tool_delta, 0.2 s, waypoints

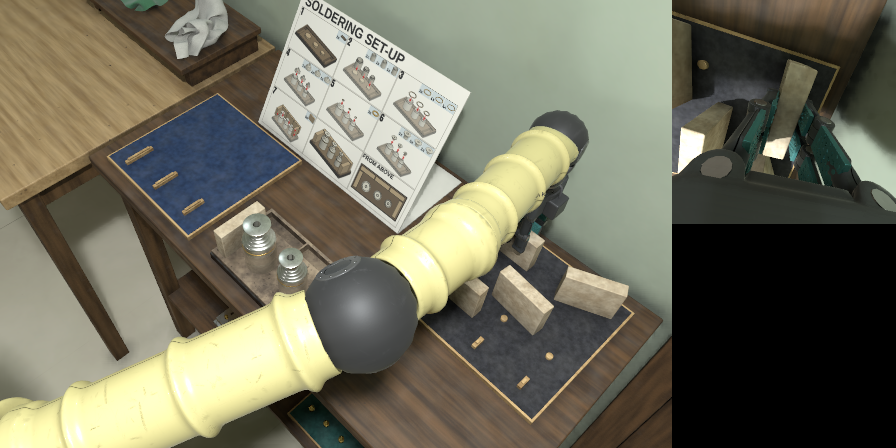R 330 899 669, 0 100 0, 75 0 66, 24. Camera 977, 0 79 61, 100 0 0

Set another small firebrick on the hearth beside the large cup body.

R500500491500500500490
